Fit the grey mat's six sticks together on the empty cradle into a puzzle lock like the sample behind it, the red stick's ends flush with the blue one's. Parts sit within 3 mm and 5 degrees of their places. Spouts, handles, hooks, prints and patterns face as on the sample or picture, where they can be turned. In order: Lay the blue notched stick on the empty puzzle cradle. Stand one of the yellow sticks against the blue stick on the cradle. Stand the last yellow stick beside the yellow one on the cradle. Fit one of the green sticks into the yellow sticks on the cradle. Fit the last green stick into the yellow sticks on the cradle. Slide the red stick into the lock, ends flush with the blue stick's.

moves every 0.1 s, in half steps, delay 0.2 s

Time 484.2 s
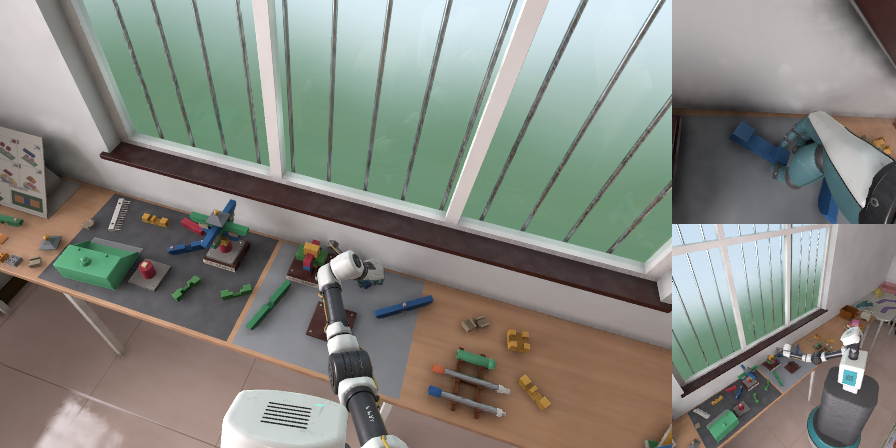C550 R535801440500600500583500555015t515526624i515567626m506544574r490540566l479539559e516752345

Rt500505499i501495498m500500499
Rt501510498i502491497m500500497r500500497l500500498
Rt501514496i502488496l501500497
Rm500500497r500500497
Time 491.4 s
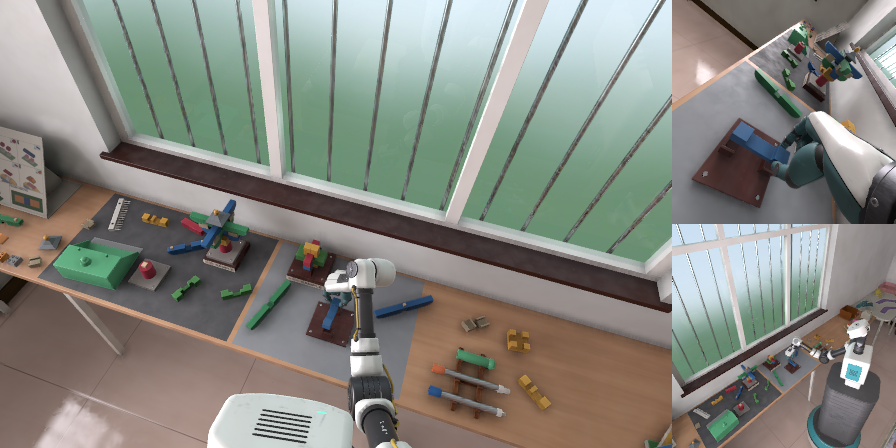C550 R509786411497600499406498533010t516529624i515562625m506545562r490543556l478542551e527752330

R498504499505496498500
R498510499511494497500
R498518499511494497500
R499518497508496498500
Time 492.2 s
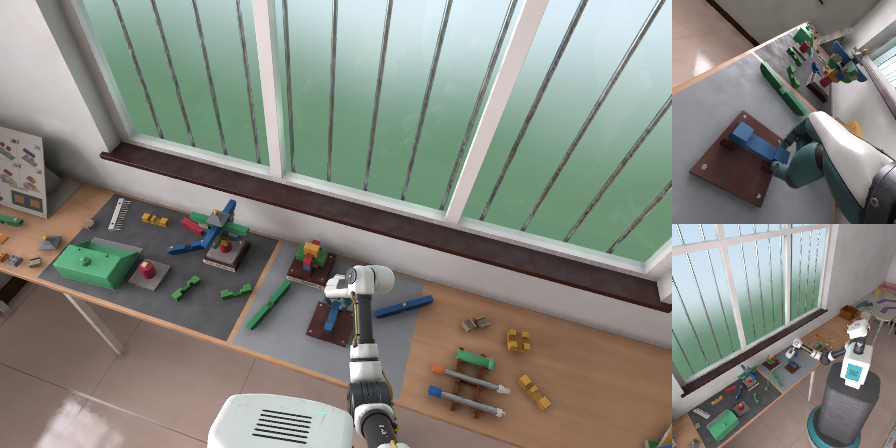C550 R509791411499600505404497529010t516529624i515562625m506545562r490543556l478542551e526754327

R499506502488500505500
R499504502489500503500
R500500500493500501500
hold
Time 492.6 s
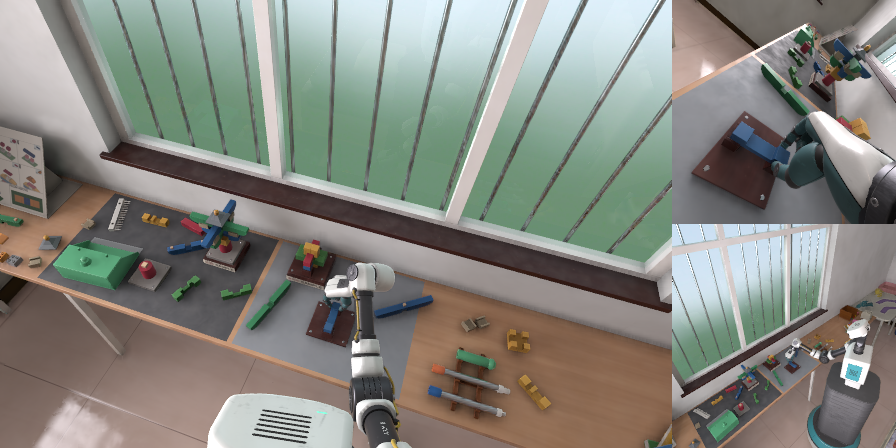C550 R509793411496600499404497529010t515529624i515562625m506545562r490543556l478542551e527752329

hold
hold
Rt500506499i501493499
Rt499500500i500499500
Rt500498500i500502500
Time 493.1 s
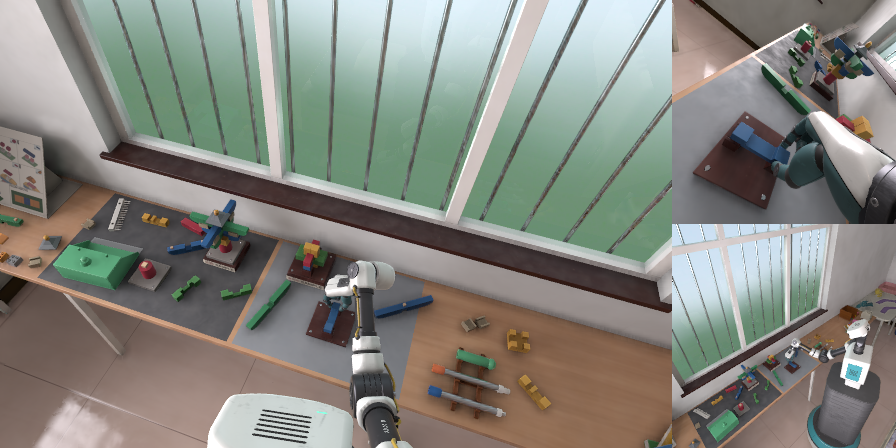C550 R509793411497600496404498529010t515529624i515562625m506545562r490543556l478542551e527751331

Rt500496500i500504500
Rt500494500i500507500m500500502r500499502l500499501
Ri500507500m500499507r500500504l501497503
Rt500498500m500499509r500499505l500498504
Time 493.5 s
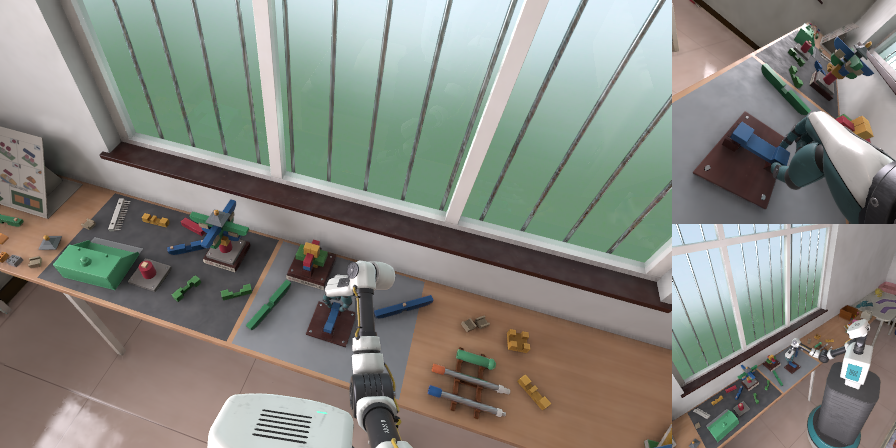C550 R509793411497600496404498529014t515525624i515565626m506545562r490543556l478542551e527751331

Ri500501499m500499508r500499503l501498506
R497492498m500500505r500497504
R497482498r500498503l501500504
R497468498m500500502r500498503
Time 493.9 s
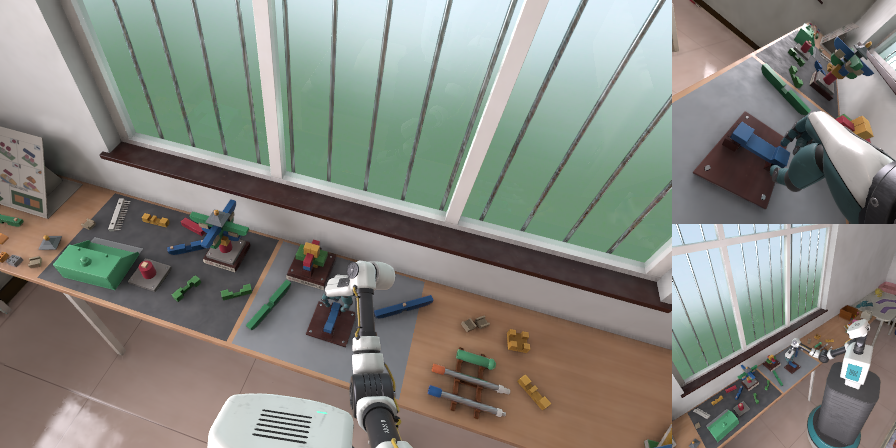C550 R509793411497600496404498529020t515522624i515571625m506543571r490542561l478540555e527751331

R499456497r500500502l500500502
R499454497r500500502
R498460499
R498474499
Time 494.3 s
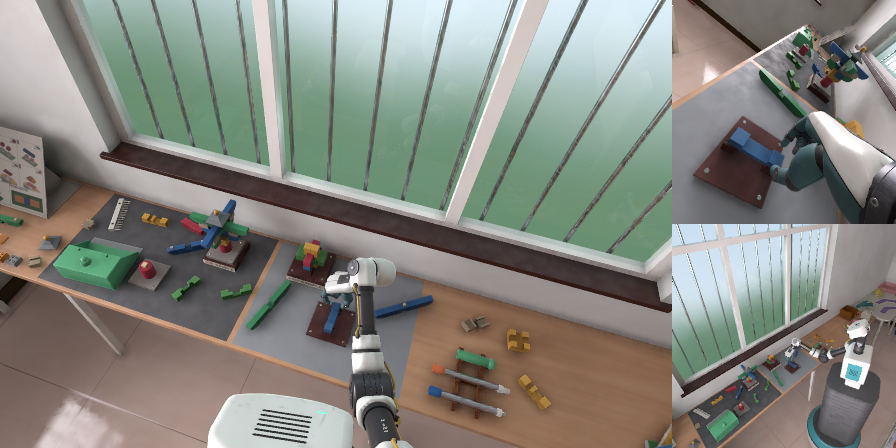C550 R509787411497600496404498529019t515522624i515570625m506543574r490540565l479539559e527750331

hold
hold
hold
hold
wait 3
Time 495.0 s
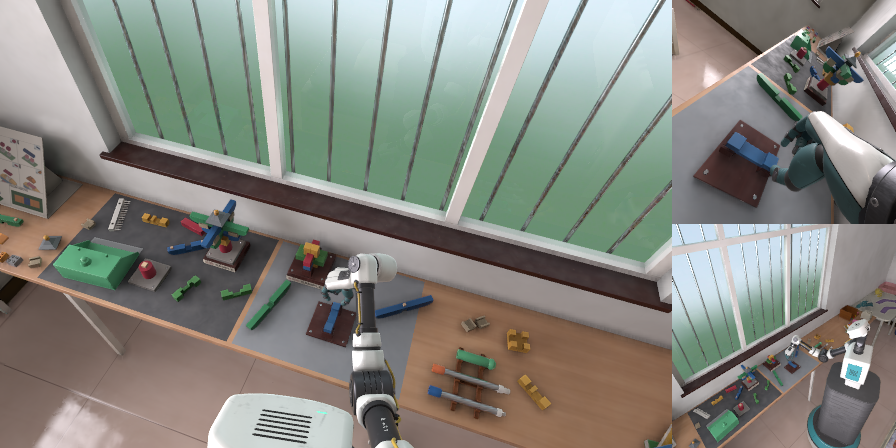C550 R509783411497600496404498529019t515522624i515570625m506543574r490540566l478539560e527750332

R511496492504496500500t500498500i500502500
R527492485507492499500
R552488476513484498500
R568484469517480498500
R585484462522476498500
R590484458522474498500
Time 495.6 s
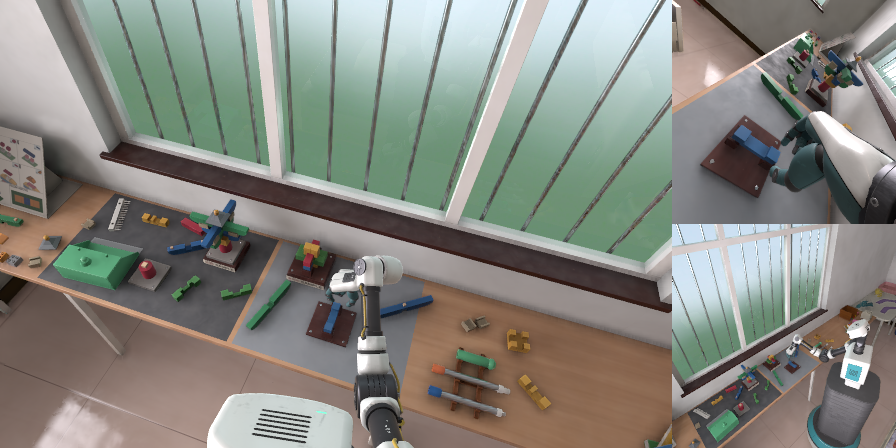C550 R514782409497600501403497524022t515521624i515572625m506543574r490540566l478539560e531752330

R592482457523472496500
R591482459523472496500
R588482462523472496500
R578486466520476497500
